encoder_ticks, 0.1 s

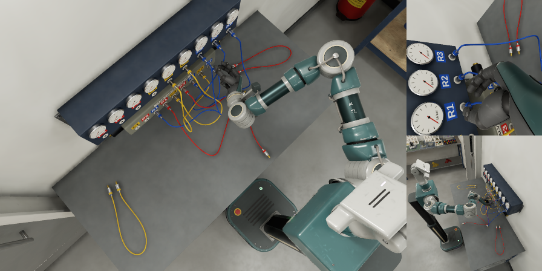R joints 101 32 -120 111 -152 94 64, 639 -152 364, 100 -1 -1, -1 -77 -64, 25, tips 15 27 124, 24 67 125, 6 67 125, -10 40 66, -21 39 59. Torso joints 868. Base. Camera 333 222 1322, 16 -15 -97, -69 -72 0
3192,2413,680,3307,318,3119,2778,25,15,27,124,24,67,125,6,67,125,-10,40,66,-21,39,59,868,0,0,2048

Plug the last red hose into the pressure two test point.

3220,2425,699,3371,344,3170,2777,25,15,26,124,24,67,125,6,67,125,-10,41,66,-21,39,59,868,0,0,2048
